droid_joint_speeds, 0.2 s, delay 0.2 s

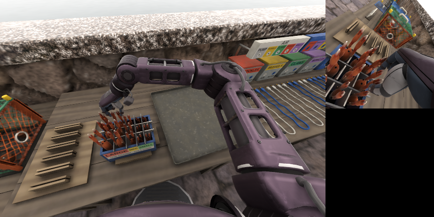R joints 94 8 -86 98 98 -58 -5, 389 176 178, 0 -1 -100, -7 100 -1, 17, tips 13 18 105, 13 60 106, 5 37 56, -8 34 51, -18 33 46. Torso joints 634. Base. Head -1 50. Camera 128 -3 519, 64 -2 -77, -3 -100 0

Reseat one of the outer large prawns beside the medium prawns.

[0.16, -0.03, 0.08, -0.03, 0.03, -0.07, 0.24, 0.97, 0.000, 0.000, 0.000, 0.000, 0.000, 0.000, 0.000, 0.000, 0.000, 0.000, 0.000, 0.000, 0.000, 0.000, 0.000, 0.000, 0.000, 0.000, 0.00, 0.00, 0.00]
